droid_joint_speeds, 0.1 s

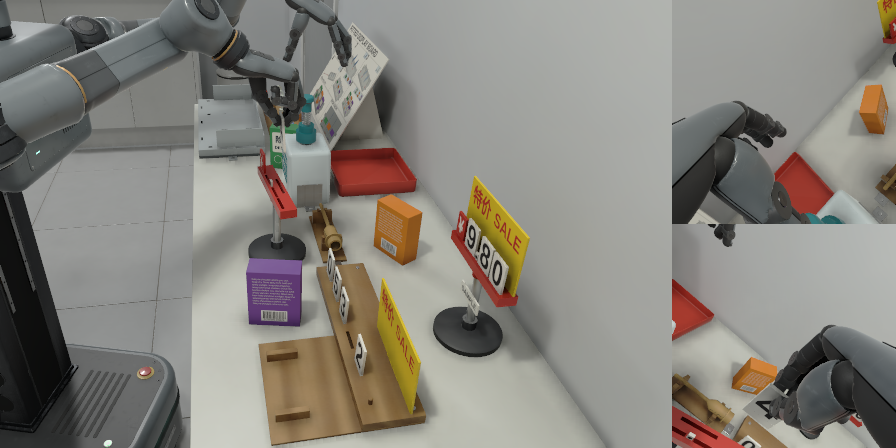R joints 88 68 -65 122 69 -66 57, 577 -39 1113, 16 7 -99, 90 40 17, 0, tips 17 39 123, 24 55 124, 6 54 124, -13 42 56. L joints 66 63 -30 110 64 -101 53, 601 215 1150, 0 0 -100, -100 -7 0, 96, tips 17 13 122, 29 -106 123, 6 -107 125, -18 -107 121. Torso joints 584. Camera 764 -964 1483, -8 85 -53, 99 11 4

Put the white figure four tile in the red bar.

[-0.09, -0.34, -0.28, 0.31, -0.61, -0.06, 0.61, 1.00, 0.000, 0.000, 0.000, 0.000, 0.000, 0.000, 0.000, 0.000, 0.000, 0.000, 0.000, 0.000, 0.02, -0.02, -0.02, -0.02, -0.01, -0.01, 0.00, 0.00, 0.000, 0.000, 0.000, 0.000, 0.000, 0.000, 0.000, 0.000, 0.000, 0.000, 0.000, 0.000, -0.004]
